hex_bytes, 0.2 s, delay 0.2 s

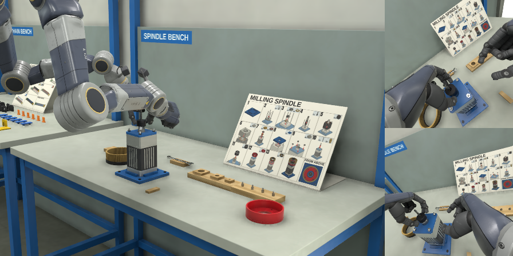R -111 309 1465, -41 62 67, 84 -3 55, 20, tips 15 22 124, 15 72 126, 6 43 74, -10 40 66, -21 39 60. L -177 328 1562, 10 98 -14, -81 0 -58, 36, tips 15 -21 124, 24 -73 125, 6 -72 125, -10 -40 66, -21 -39 60. Base. Camera 1382, 0 22 98, 100 -1 0

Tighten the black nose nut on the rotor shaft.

8457CD8FF7A689386EC928008008008008008008008008008008008008008008008008008008008008009F9800800800800800800800800800800800800800800800800800800
